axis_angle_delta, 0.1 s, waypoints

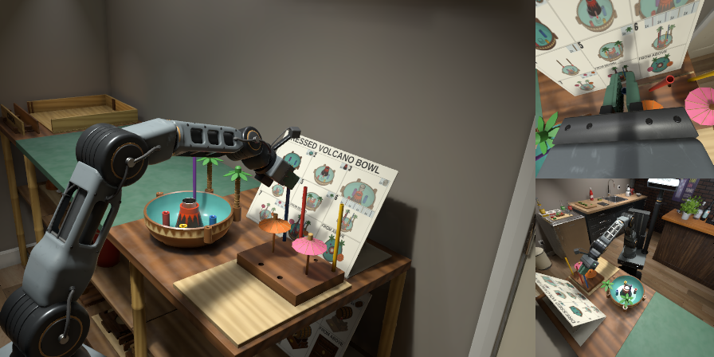R 669 -165 219, 70 -36 -62, -46 -89 0, 9. Base. Camera -345 -635 668, 82 43 -37, 49 -87 6

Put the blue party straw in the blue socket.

position: 0.0 0.0 3.0; rotation: 0.12 -0.27 0.96 0.8; gripper: 0.6
base: 0.1 0.0 -0.1
